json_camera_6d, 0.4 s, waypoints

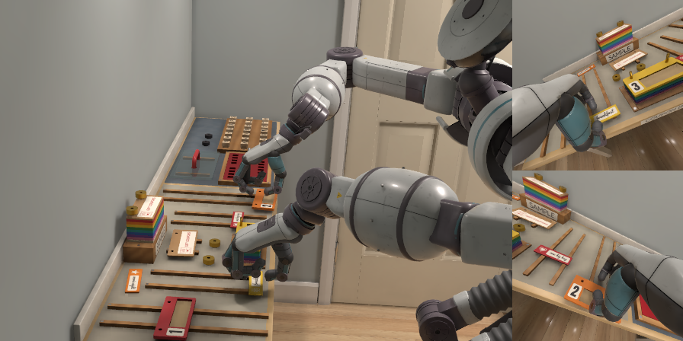R 8 65 1714, -5 98 22, -99 -7 10, 12, tips 24 36 134, 26 81 136, 9 54 93. L 1 221 1301, -4 88 48, 100 4 1, 16, tips 24 -33 133, 25 -84 135, 9 -54 93. Base. Camera 681, 4 -94 -35
{"right": {"position": [0.008, 0.065, 1.714], "rotation": [-0.111, 0.209, -0.972, -0.993, -0.071, 0.098], "gripper": 0.012, "thumb": [0.024, 0.036, 0.134], "index": [0.026, 0.081, 0.136], "middle": [0.009, 0.054, 0.093]}, "left": {"position": [0.001, 0.221, 1.301], "rotation": [0.015, -0.478, 0.878, 0.999, 0.044, 0.006], "gripper": 0.016, "thumb": [0.024, -0.033, 0.133], "index": [0.025, -0.084, 0.135], "middle": [0.009, -0.054, 0.093]}, "base": [0.000, 0.000, 0.000]}

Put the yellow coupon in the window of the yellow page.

{"right": {"position": [0.008, 0.065, 1.714], "rotation": [-0.111, 0.209, -0.972, -0.993, -0.071, 0.098], "gripper": 0.012, "thumb": [0.024, 0.035, 0.134], "index": [0.025, 0.081, 0.135], "middle": [0.009, 0.054, 0.093]}, "left": {"position": [-0.001, 0.232, 1.306], "rotation": [0.015, -0.478, 0.878, 0.999, 0.044, 0.006], "gripper": 0.016, "thumb": [0.024, -0.033, 0.133], "index": [0.025, -0.084, 0.135], "middle": [0.009, -0.054, 0.092]}, "base": [0.000, 0.000, 0.000]}
